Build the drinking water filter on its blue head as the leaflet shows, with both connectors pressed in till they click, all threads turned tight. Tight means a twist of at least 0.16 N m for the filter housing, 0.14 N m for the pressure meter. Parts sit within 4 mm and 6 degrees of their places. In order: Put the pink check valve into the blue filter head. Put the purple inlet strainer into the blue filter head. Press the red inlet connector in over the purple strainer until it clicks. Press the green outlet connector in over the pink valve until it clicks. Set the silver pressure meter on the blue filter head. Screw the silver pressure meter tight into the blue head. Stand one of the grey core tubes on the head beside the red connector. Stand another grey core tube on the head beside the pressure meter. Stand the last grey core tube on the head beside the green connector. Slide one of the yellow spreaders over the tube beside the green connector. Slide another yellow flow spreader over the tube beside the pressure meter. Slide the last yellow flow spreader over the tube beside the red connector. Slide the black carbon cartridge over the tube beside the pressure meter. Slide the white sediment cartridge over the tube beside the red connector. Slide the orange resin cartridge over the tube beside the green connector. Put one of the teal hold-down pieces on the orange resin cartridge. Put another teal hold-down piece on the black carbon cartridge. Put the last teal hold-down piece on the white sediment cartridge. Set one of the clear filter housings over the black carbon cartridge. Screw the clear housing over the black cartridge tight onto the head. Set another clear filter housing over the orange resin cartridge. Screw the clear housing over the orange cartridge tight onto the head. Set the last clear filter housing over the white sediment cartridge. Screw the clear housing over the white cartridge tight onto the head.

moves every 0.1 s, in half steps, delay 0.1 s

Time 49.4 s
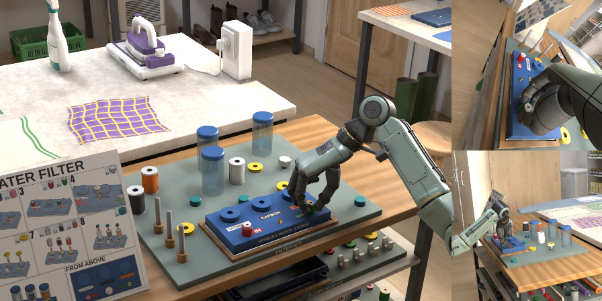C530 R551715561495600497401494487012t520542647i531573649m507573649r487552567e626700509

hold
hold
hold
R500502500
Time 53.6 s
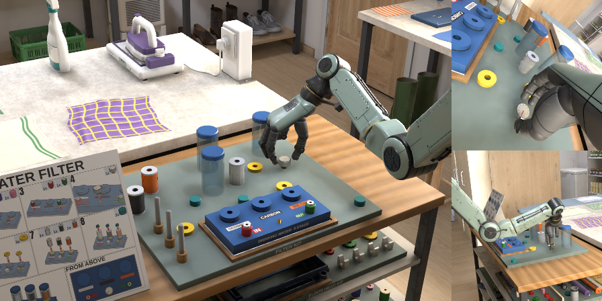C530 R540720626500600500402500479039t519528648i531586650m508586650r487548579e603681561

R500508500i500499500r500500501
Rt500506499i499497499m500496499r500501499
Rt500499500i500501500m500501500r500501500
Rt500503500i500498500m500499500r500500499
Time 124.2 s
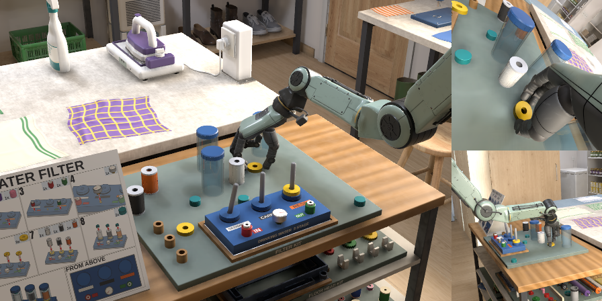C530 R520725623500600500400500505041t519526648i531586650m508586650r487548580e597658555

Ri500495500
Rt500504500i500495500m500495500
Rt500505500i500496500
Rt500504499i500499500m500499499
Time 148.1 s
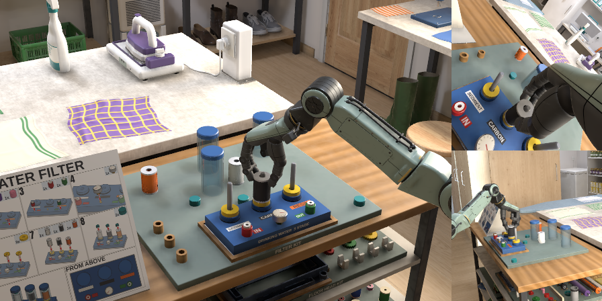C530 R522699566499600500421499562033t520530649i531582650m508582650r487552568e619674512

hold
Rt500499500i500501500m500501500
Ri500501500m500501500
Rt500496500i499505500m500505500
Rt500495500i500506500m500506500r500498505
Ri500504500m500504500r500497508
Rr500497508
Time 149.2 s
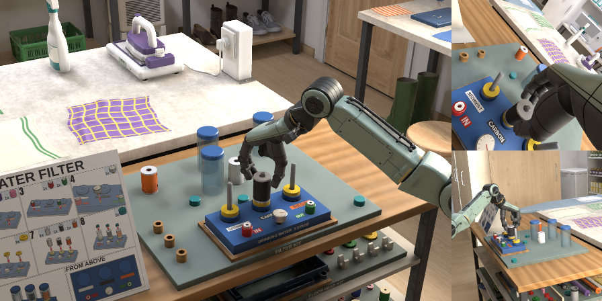C530 R522699566499600500421499562046t519523649i531589650m508589650r487548579e618674512

R494452518500508500500t500499500i500501500m500502500r500500501
R483448548500520500500
R474458575499530498500t500499500m500501500
R468482593499538498500
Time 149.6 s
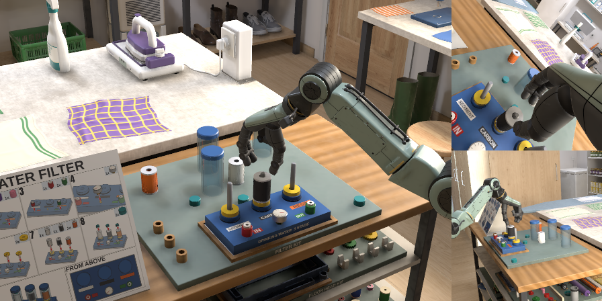C530 R520689573499600501428499569048t519523649i531590650m508590650r487548580e608672518

R464502598500540500500
R466512596502540499500
R469524594502540499500
R469540587503538501500
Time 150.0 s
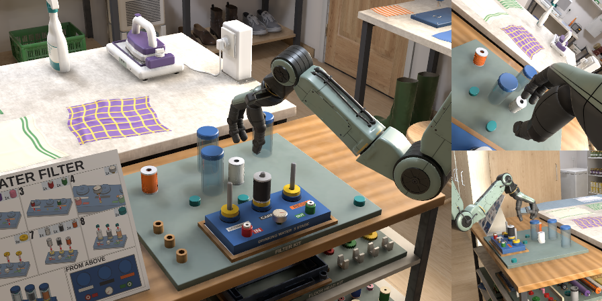C530 R512690594500600499452501588049t519523649i531590650m508590650r487548580e594667529

R477552569503530501500
R486560542503518501500
R494558520503508501500
R499544506
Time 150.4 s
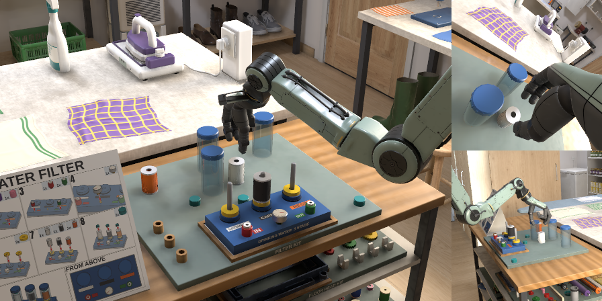C530 R508701607501600500470501595049t519523649i531590650m508590650r487548580e590664533

R500530500
R499514498500500500500
hold
R500500500
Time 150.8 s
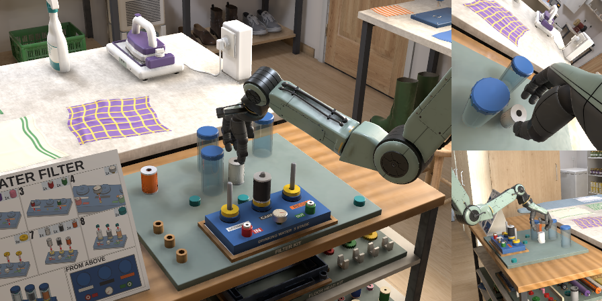C530 R507706608500600500470500595049t519523649i531590650m508590650r487548580e590665532

hold
R502506499
R502520499
R500530500t500502500i500498500
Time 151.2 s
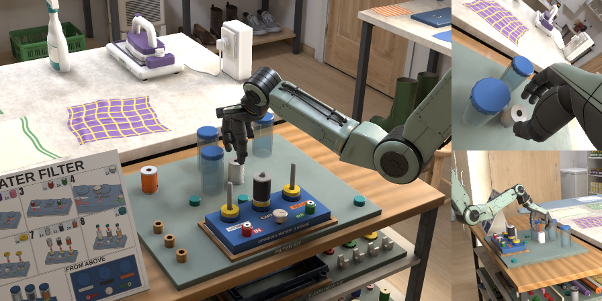C530 R507708608500600500470500595049t519523649i531590650m508590650r487548580e591665532

R500528500t501506499i500496499m500498499r500500499
R500520500t500502500i500498500m500499500r500501500
R502512499t500501500i500498500m500496500r500501500
R502506499t500503500i500498500m500499500
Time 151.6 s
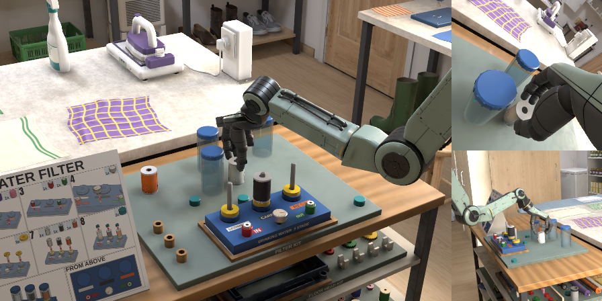C530 R507713608500600500470500595043t520526649i531587650m508589649r487549579e591665532

R500502500t499500500i500499500r500499500
Rt499500500m500499500r500499500
Rt500499500
Rt500503500i500497500
Rt500505500i500495500m500496500
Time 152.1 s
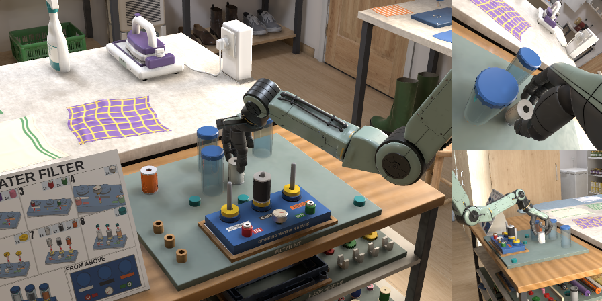C530 R507713608500600500470500595041t519526649i531586650m508587649r487548580e591665532

Ri500495500
Rt500499500i500499500m500496500
Rt500501500i500498500m500501501
Rt501507499i500496499m500499500r500500499
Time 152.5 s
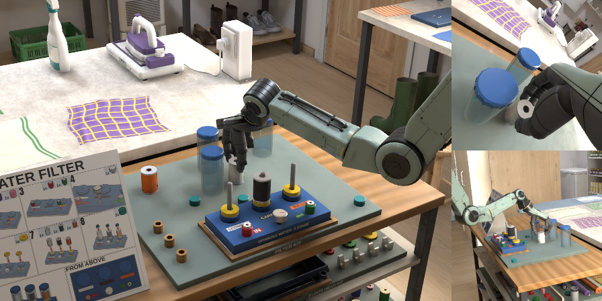C530 R507713608500600500470500595035t519528649i531583650m508583650r487548580e591665532

Rt502513497i499494498m500496498r500500496
Rt502516496i499492498m500494498
Rr500500496
Rt501512498r500500497
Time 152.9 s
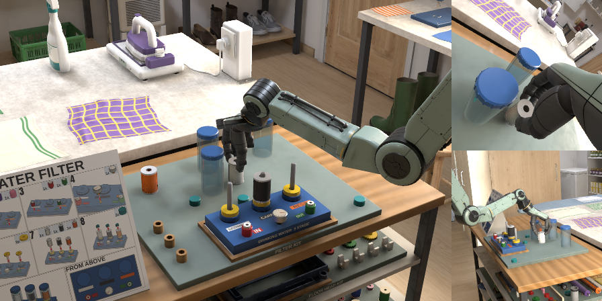C530 R507713608500600500470500595032t520532648i531582650m508582649r487548576e591665532

Rt501509498i499492498m500496499r500500497
Rr500501497
Rm500497499r500501497
R500488500i499493499r500501497
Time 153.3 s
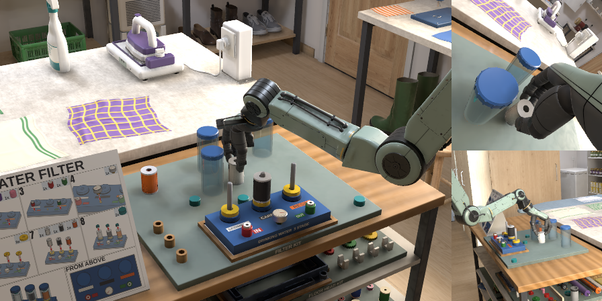C530 R507713608500600500470500595032t519531648i531582650m508582649r487549572e591665532

R500464500
R502436496r500501498
R507414489t501511498r500501498
R510404475t501512497i499492498m500496499r500501498
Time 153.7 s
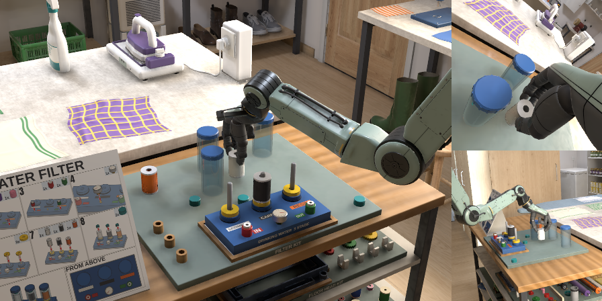C530 R508703607500600500470500595032t519531648i531582650m508582649r487550569e590665532

R517406455500500500500t501514497i499491498m500495499r500502499
R520418434t501515497
R518434416m500495498
R511450404
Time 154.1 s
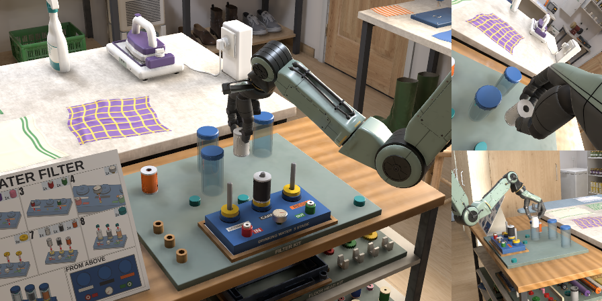C530 R512684596499600501470499596032t519531648i531582650m508582650r487552567e591666527

R502466397
R490480393
R477490394
R469498404
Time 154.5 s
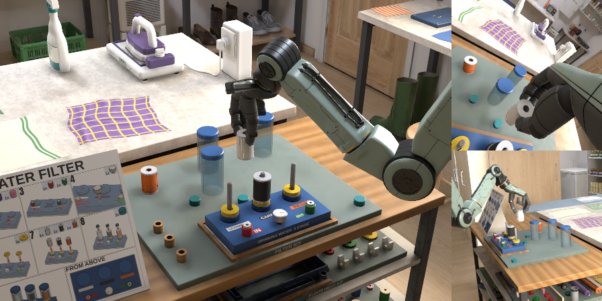C530 R511677573499600501470499596032t519532649i531582650m508582649r487552568e592668519

R466502418
R469504439
R478508460
R486508478
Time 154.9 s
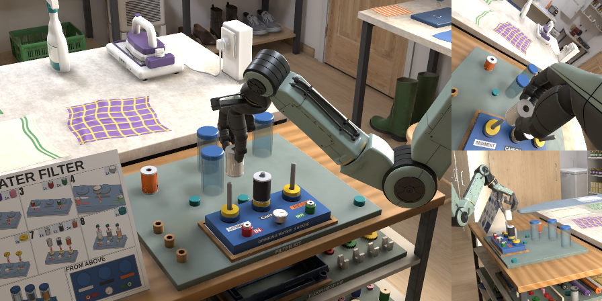C530 R504678557500600501470499596032t519532649i531582650m508582649r487552568e589667514

Rt502512497m500496499
R499500498t502510498i498492498
Ri499493498m500497499
Ri499493498
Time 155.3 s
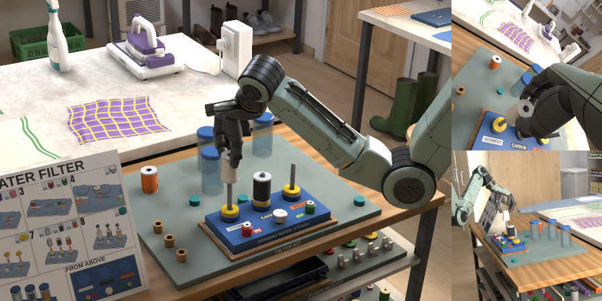C530 R503679555500600500470500596032t519531649i531582650m508582649r487552568e588667514

R500502500t501510498
R500508500499500503500
R502516499
R503520501
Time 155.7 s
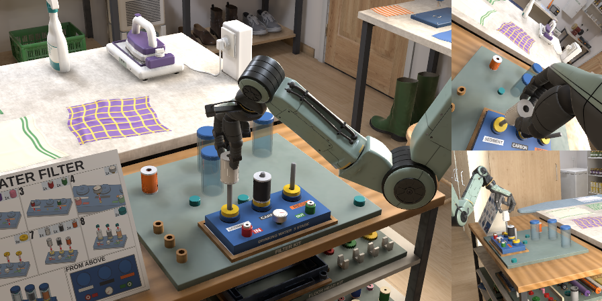C530 R503680555499600500470500595032t519531649i531582650m508582649r487552568e589667514

R502528499501500502500
R500536500
R500540500
R500544500
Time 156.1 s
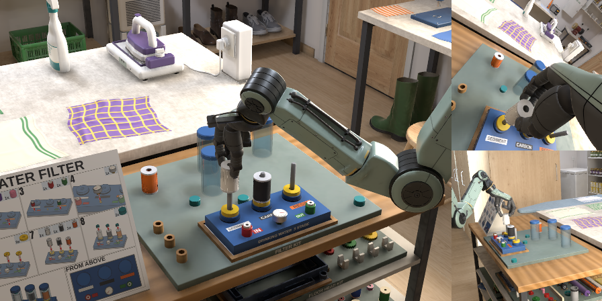C530 R503687555498600500470499595032t519531649i531582650m508582649r487552568e593669513

R502546499
R500540500t501511497
R500532500t501510497
R500522500t501510498
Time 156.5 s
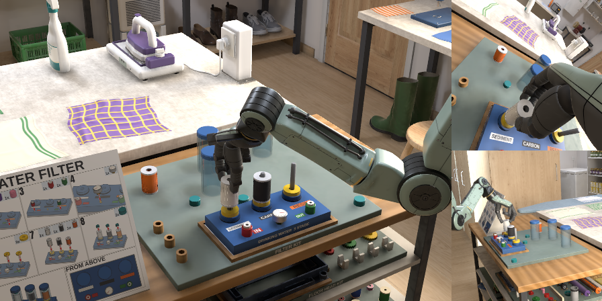C530 R503696555498600500470499596032t519531648i531582650m508582649r487552568e597670512

R500512500
hold
hold
hold
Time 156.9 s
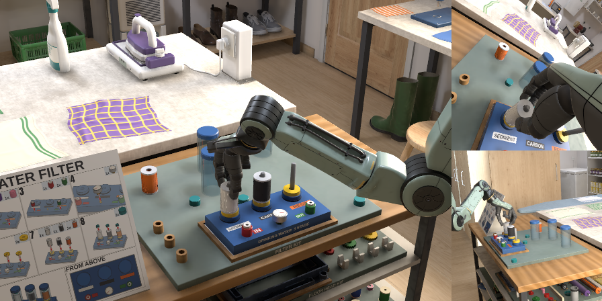C530 R503699555498600500470499596032t519531649i531582650m508582649r487552568e597670512

Rt501506499i499496499m500499500
Rt500501500i500499500m500499500
Rt500499500i500501500m500501500
hold
Rt500499500i500501500m500501500
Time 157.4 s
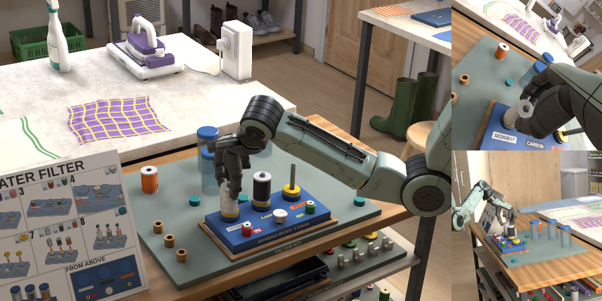C530 R503699555498600500470499596035t519529649i531583650m508583650r487552568e597670512

Ri500501500m500502500
Rt500496500i500505500m500505500
Rt500495500m500505500r500498505
Rm500503500r500497508
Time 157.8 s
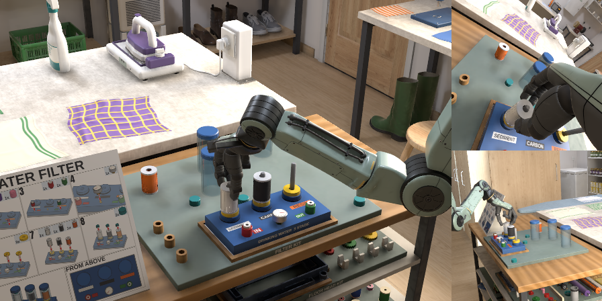C530 R503699555498600500470499596043t519526649i531588650m508588650r487551569e597670512

Rr500497508
Rr500499506
Rr500499504
R500492500r500500503
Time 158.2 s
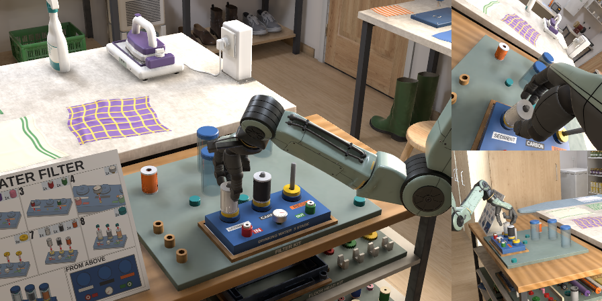C530 R503699555498600500470499596046t519524649i531588650m508588650r487549578e597670512

R499472503i499500500
R487454513500496500500t501498500i499502500m500502500
R464450529499488498500
R444460546499480498500i500501500
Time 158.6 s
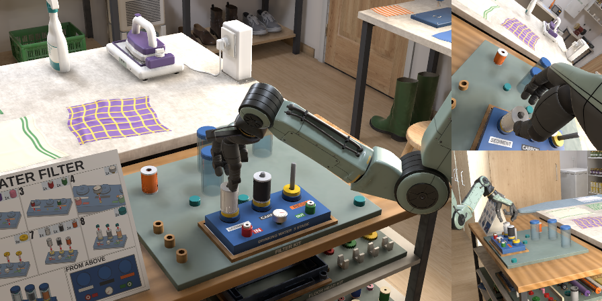C530 R500690558498600500466499594048t520523649i530590650m508590650r487549580e592668514

R430480558502476499500
R424496563502474499500
R422502564500472500500
R422504564501472502500
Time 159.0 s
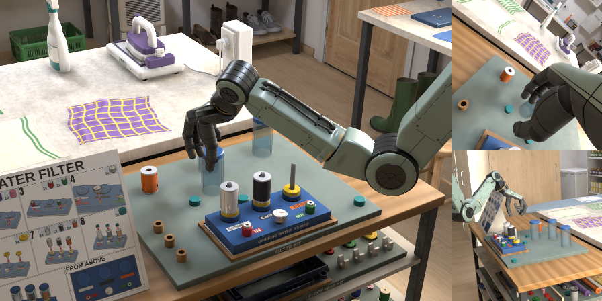C530 R483688571500600500448500586049t520522649i531590650m508590650r487549580e579662523

R421506563501472502500
R423512562501474502500
R426518560501476502500
R433522555501476502500
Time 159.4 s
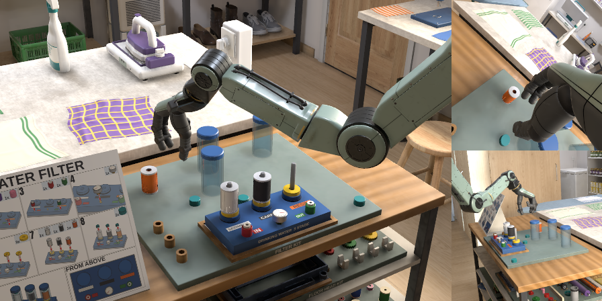C530 R466691585501600500432501574049t520522649i531590650m508590650r487549580e567651533

R442528547500480504500
R451534539500484504500
R462540533501486502500
R471548522501490502500
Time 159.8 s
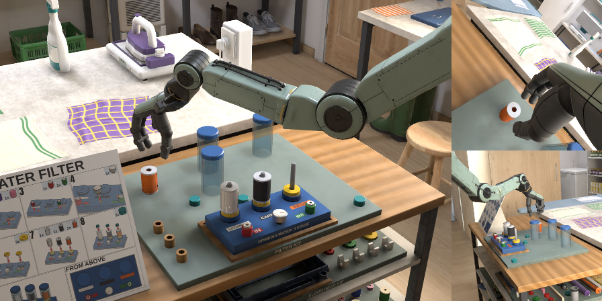C530 R455697594501600500423501564049t520522649i531590650m508590650r487549580e558640541

R483550511501494502500
R495542503
R500526500
R502510499
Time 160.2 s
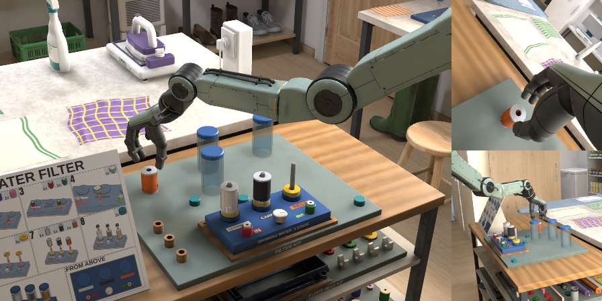C530 R453706596501600500421501562049t520522649i531590650m508590650r487549580e555636543

hold
hold
hold
R498516501
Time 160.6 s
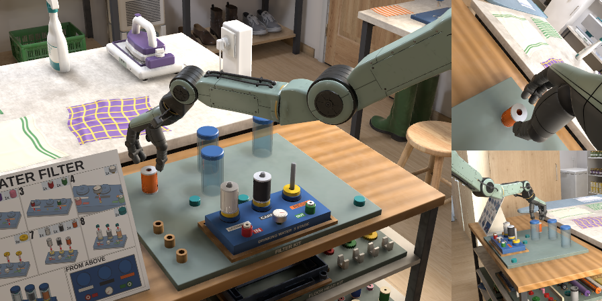C530 R453706596500600500421500562049t520522649i531590650m508590650r487549580e556637543

R498530504t500502500i500498500m500498500
R498530504t500503500m500499500
R498524501t500508499i500496499m500497499r500500498
R500514500t500503500i500497500m500498500r500499500
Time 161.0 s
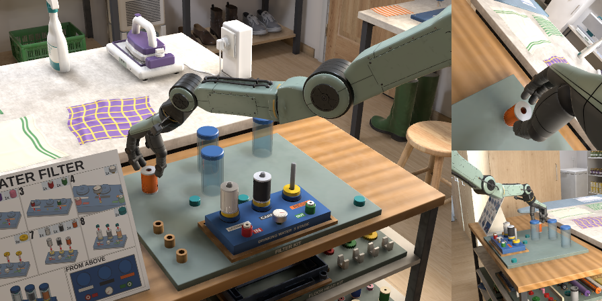C530 R452712596501600500421500562044t520526649i530588650m508589649r487549579e553633544

R500508500t500502500i500498500
Rt500506499i500496500m500497500r500500498
Rt500499500i501500500m500499500r500501501
Ri500501500
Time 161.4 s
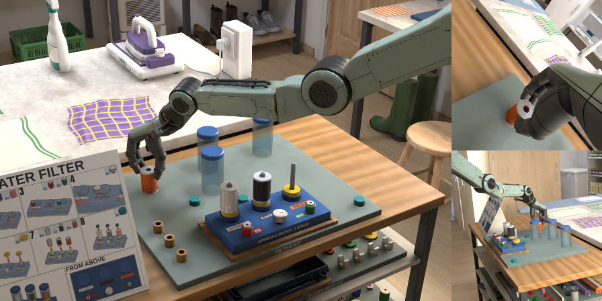C530 R452713596500600500421500562036t520530648i531584650m508586649r487548578e553632544

Ri500499500m500499500
Ri500495500m500496500
hold
Ri500496500m500496500
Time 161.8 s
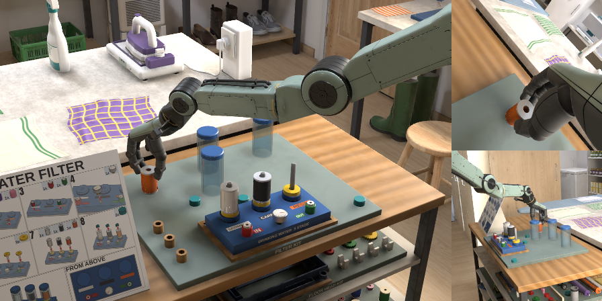C530 R452713596500600500421500562037t520527649i531581650m508583649r487549580e553633544

Rt500503500i500499500m500499500r500500499
Rt500509499i499497499m500498499r500500497
Rr500500496
Rt500507499r500500496
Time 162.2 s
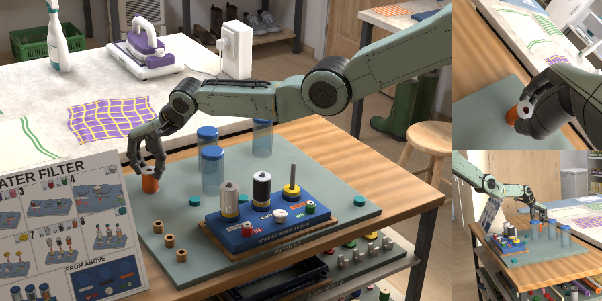C530 R452714596500600500421500562033t519529649i531580650m508582649r487549577e553633544

Rt501507498i500496499m500497499r500500497
Rt501508498i500495499m500496499r500500497
Rt501508498r500500497
R500496500t501510499i499494499m500495499r500500497
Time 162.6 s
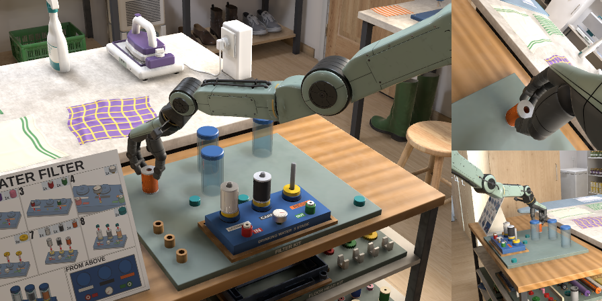C530 R452714596500600500421500562032t520530648i531580650m508582649r487549573e553633544

R500474500r500501497
R502450499t501511498i499494499m499494499r500501497
R508432497t501513497i499493498m499493498r500501497
R514424496t501514497i499492498
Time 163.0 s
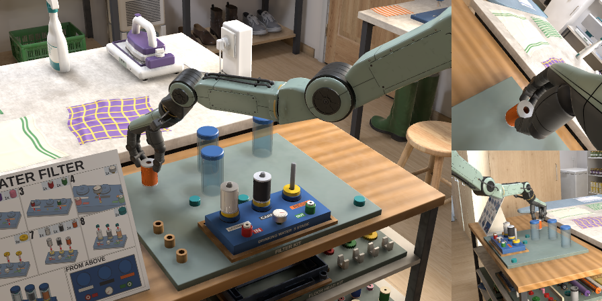C530 R453704596500600500421500562031t520530649i531580650m508581650r487550569e556637543

R523422495t501515497m500492498r500501498
R536430494i499492498r499502499
R546436490
R556444489
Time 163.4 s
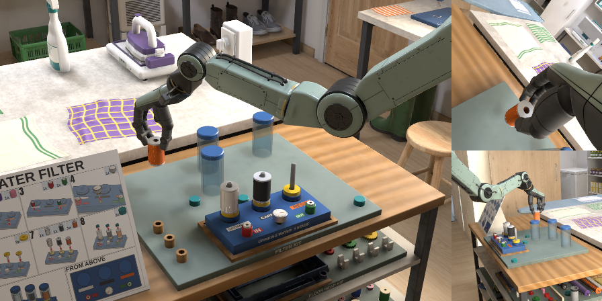C530 R460688594500600500421499562031t519530649i531579650m508581650r486552568e563645540

R567452487
R578462482t501514497m500493498
R589470480
R598478480t501513497i499494499m500494498
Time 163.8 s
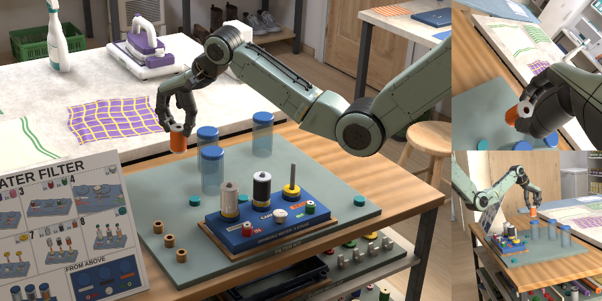C530 R477679591499600501421499562031t519530649i531579650m508581650r486552568e574655537

R602486479t501512497
R606494477
R607498479499500498500t501511498
R606500477t501512497
